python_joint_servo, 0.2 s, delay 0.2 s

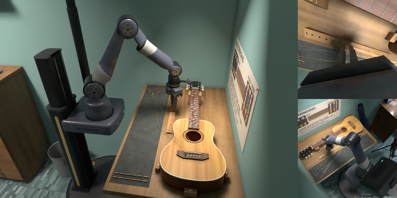R joints -19 39 93 0 49 -16, 473 142 67, 0 0 -100, 58 -82 0, 15. Torso joints 527. Base. Camera 569 -975 816, -18 82 -54, 98 19 -4
arm.servo_j([-0.329, 0.674, 1.618, 0.001, 0.851, -0.285])
arm.gripper.move(0.015)
torso.move(0.527)
base.move(0.000, 0.000, 0.000)

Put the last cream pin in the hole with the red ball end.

arm.servo_j([-0.352, 0.700, 1.610, 0.006, 0.831, -0.265])
